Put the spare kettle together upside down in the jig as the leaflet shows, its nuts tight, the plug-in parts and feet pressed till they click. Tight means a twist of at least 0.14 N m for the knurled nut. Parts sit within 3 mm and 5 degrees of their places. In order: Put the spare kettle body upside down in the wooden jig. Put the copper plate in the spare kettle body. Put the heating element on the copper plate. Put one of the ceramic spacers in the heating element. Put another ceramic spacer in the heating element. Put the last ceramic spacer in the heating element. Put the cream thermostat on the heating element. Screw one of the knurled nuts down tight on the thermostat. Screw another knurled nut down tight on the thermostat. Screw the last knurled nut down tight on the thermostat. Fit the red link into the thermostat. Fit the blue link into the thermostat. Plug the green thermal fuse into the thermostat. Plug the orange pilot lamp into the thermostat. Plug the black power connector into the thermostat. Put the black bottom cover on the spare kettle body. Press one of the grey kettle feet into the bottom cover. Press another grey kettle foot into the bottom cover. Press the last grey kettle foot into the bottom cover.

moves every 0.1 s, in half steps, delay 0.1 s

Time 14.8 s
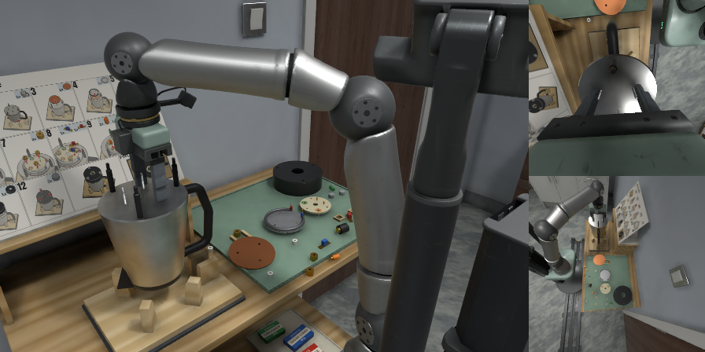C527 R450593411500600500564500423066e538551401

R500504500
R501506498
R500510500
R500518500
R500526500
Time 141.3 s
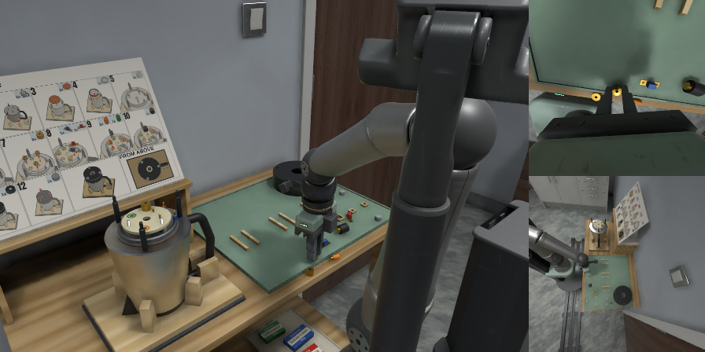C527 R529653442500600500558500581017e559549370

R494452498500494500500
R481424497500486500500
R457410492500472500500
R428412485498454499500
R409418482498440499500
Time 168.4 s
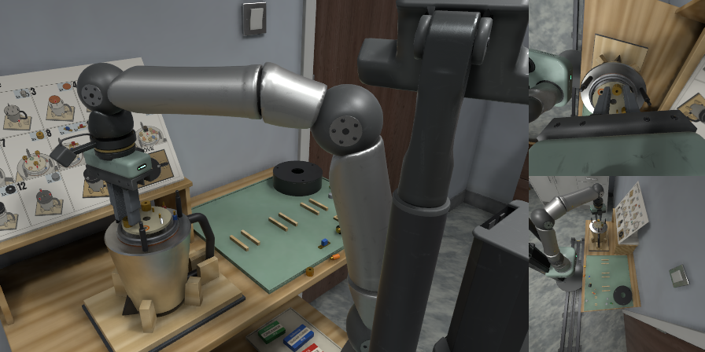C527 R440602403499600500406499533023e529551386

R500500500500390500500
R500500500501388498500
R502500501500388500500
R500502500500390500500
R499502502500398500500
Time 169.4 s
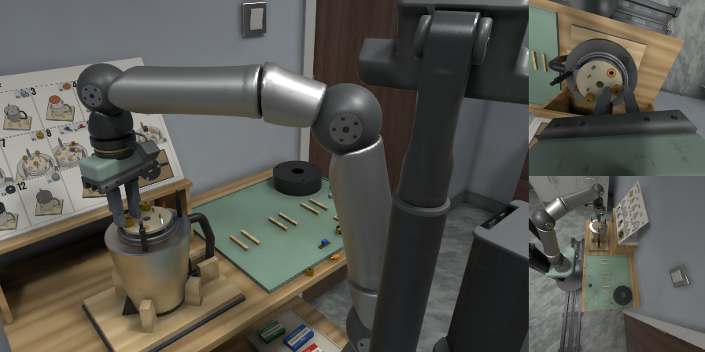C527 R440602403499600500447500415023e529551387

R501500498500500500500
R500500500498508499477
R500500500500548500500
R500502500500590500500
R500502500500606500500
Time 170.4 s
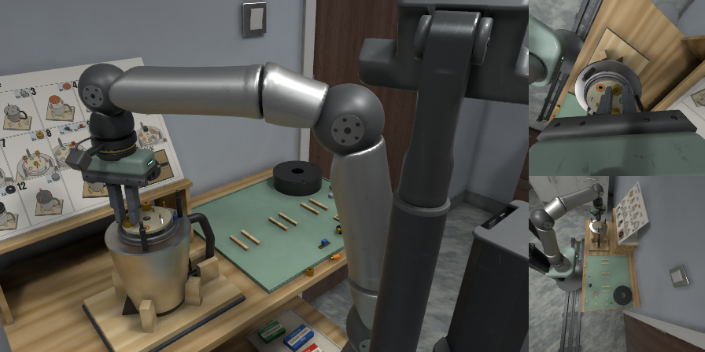C527 R440602403499600500408499540016e529551386

R502502501500610500500
R502502501500610500500
R502502501500612500500
R500502500500612500500
R500502500497610500500
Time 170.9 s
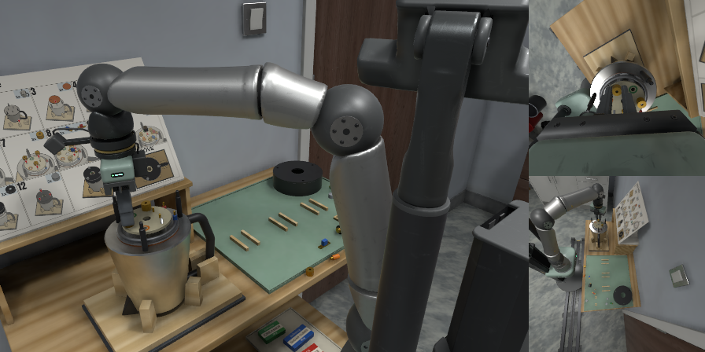C527 R440602403500600501502499600016e529551385

R502502501499610502500
R502500501500610500500
R502500501498610499500
R500500500498610499500
R500500500500612500500
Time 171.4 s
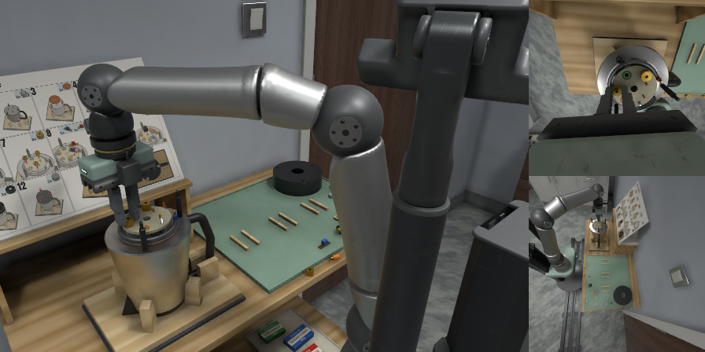C527 R440602403500600500583500556016e529551385

R500500500500612500500
R500500500500610500500
R500500500500610500500
R500500500499612502500
R500500500499612502500
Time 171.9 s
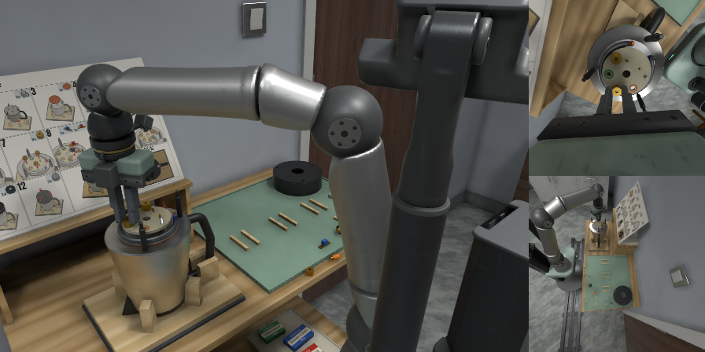C527 R440602403500600500589500455016e528551384

R500500500500612500500
R500500500500612500500
R500500500500604500500
R500500500500566500500
hold
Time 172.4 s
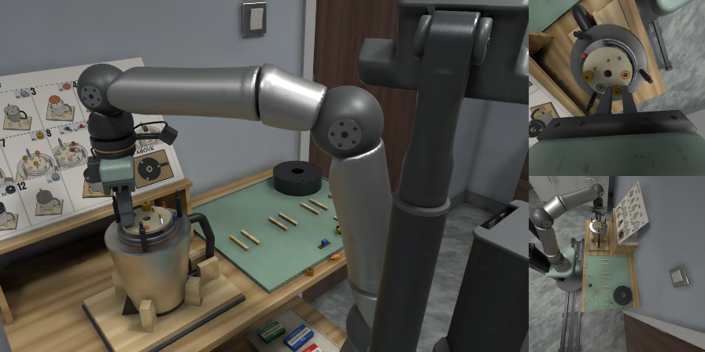C527 R440602403500600500519500402017e528551384

hold
hold
R500500500500502500510
R500500500500502500507
hold
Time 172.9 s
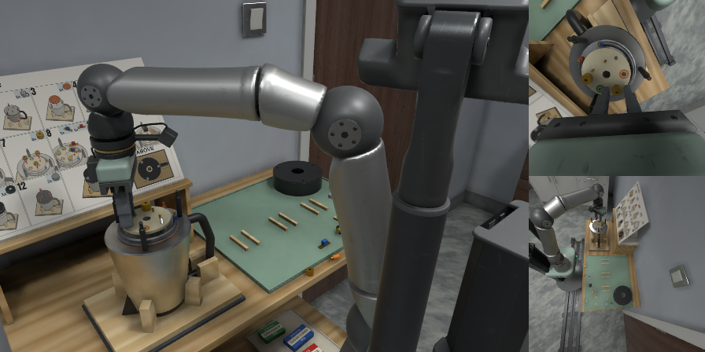C527 R440602403500600500517500402023e528551384

hold
R500500500500478500500
R500500500500440500500
R500498500500414500500
R500498500500406500500e500500494
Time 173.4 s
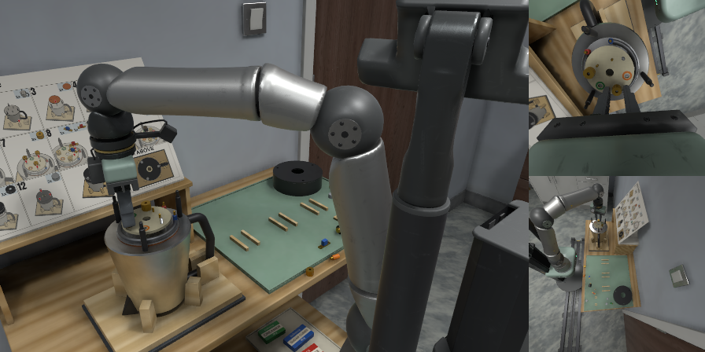C527 R440602403500600500561500421023e528551384

R500500500500406500500
R500502500500406500500
R500502503500428500500
R500500500500466500500
hold
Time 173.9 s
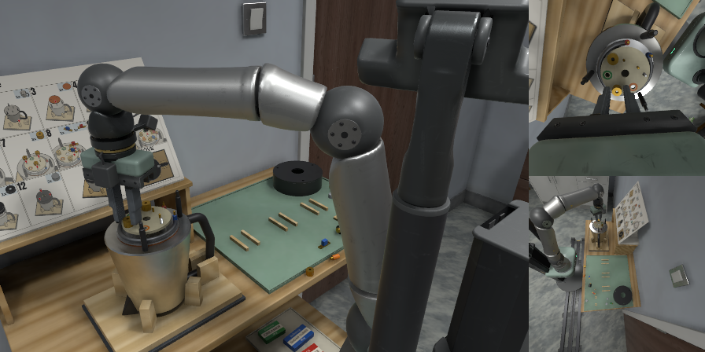C527 R440602403500600500595500470023e528551383

hold
R500500500500500500477
hold
hold
hold
R500500500500508500500
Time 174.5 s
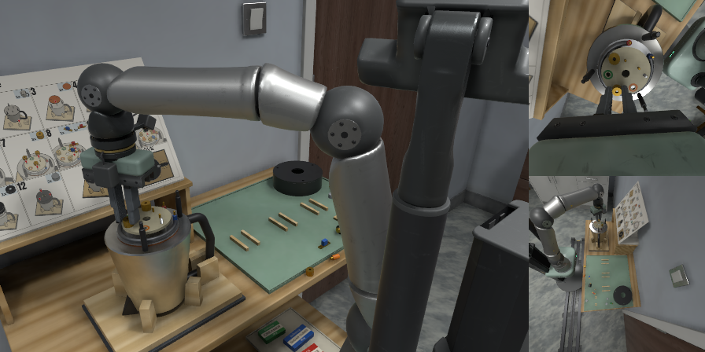C527 R440602403500600500596500470016e528551383

R500500500500548500500
R500502500500580500500
R500502500500558500500
R500502500500522500500
hold
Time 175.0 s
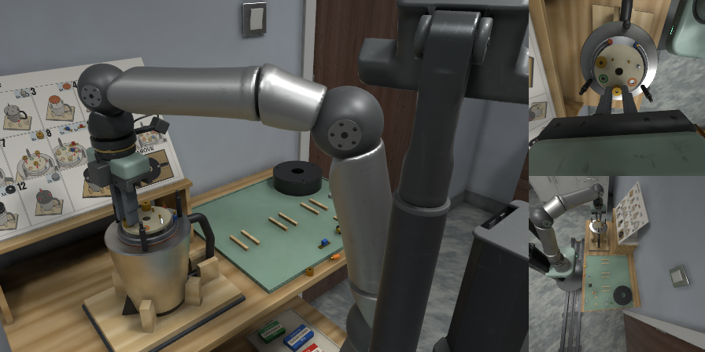C527 R440602403500600500576500435017e528551383

hold
R500500500500544500500
R500500500500582500500
R500500500500558500500
R500500500500520500500
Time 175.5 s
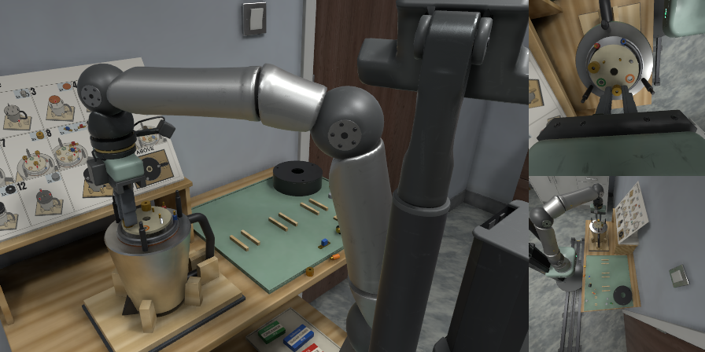C527 R440602403500600500547500412017e528551383

hold
hold
R500500500500498500510
R500500500500498500507
R500498500500500500500
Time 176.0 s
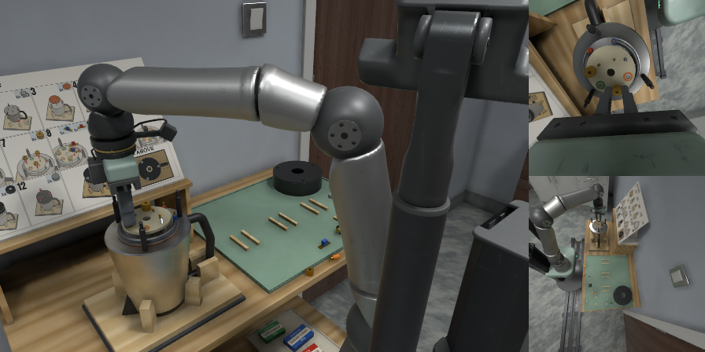C527 R440602403500600500544500410023e528551383

R500486500
R500470500
R500446500
R500428500
R500438500
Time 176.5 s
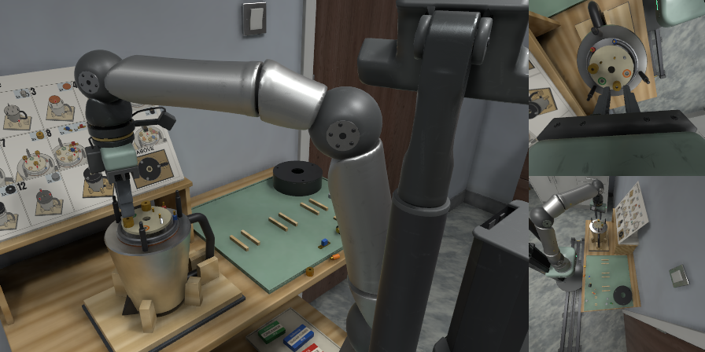C527 R440593403500600500544500410023e527551383

R500460500
R500480500
hold
hold
hold
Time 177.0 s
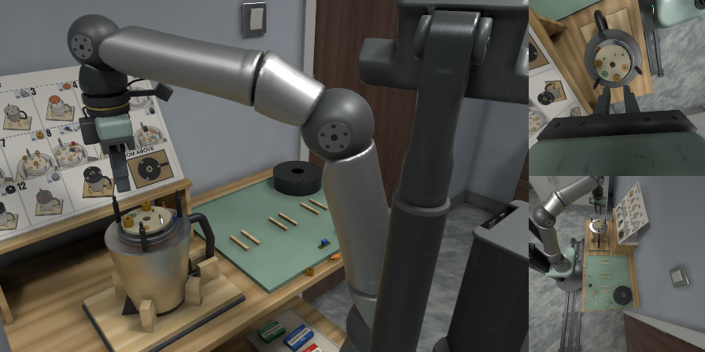C527 R440585403500600500544500410023e525551384

B500496500
B500486500
B501472500
B501459500
B501449500
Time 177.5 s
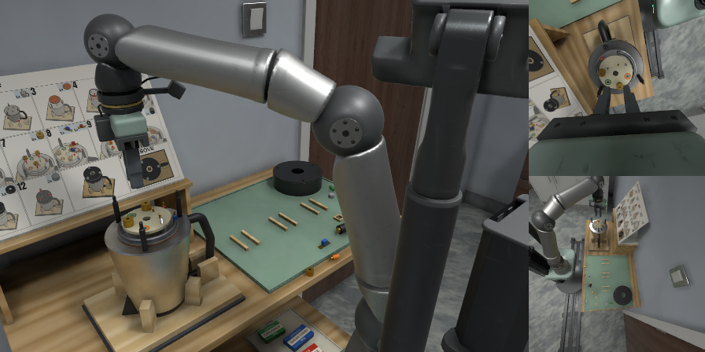C527 R449586410500600500544500410023e534551391

B502444500
B502442500
B501444500
B501449499
B501458499
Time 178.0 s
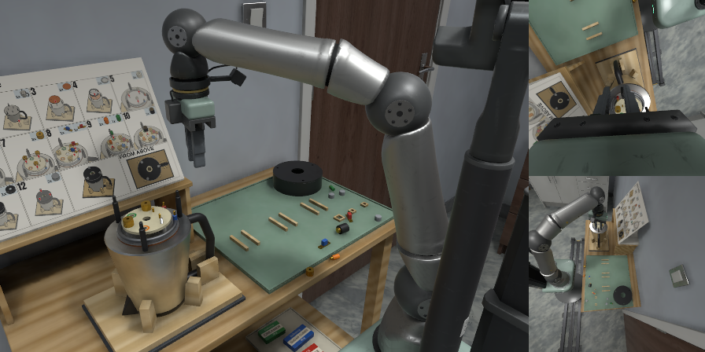C527 R473585430500600500544500410023e558551410

B501471500
B501485500
hold
R500500497
hold
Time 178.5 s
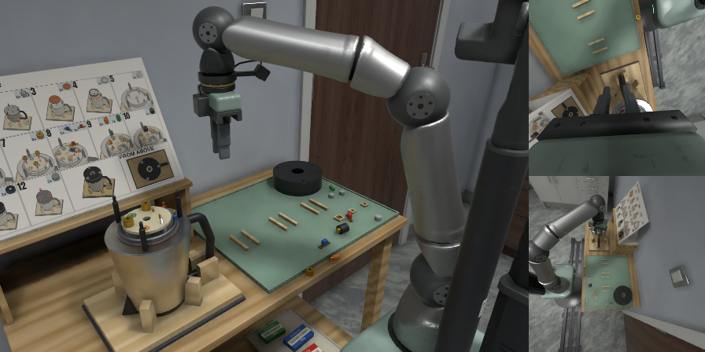C527 R479585435500600500544500410023e564551416

hold
hold
R508508499500492500506
R517520499500482500500
R531536498500466500500
R545550497500450500500
